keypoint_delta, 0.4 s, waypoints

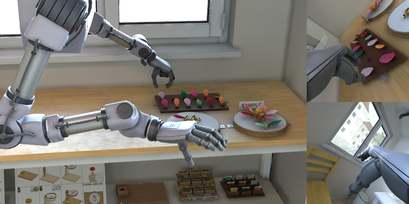R 153 678 1195, 67 71 -19, 67 -70 -24, 96, tips 15 -12 123, 26 105 124, 5 106 125, -16 106 122, -40 102 103. L 54 854 2107, -1 99 11, -99 0 -16, 34, tips 15 -23 124, 23 -71 126, 5 -72 126, -11 -40 66, -27 -38 60. Base. Camera 930, 1 41 91, 100 -2 0

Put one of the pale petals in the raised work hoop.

R500500500 L499533500496500501505500500t500500500i500500500m500500500r500500499l500500500 B500500500
